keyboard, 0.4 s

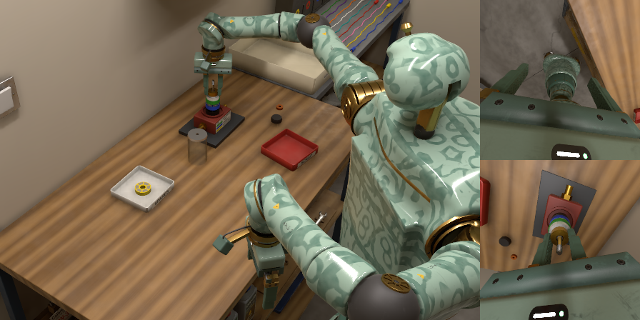R -39 978 1485, 0 100 -1, -100 0 1, 29. L 79 881 696, 0 100 0, -22 0 98, 110. Base. Camera 1118, 3 64 76, 100 -4 0

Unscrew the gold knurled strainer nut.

R> w1 q24 x12
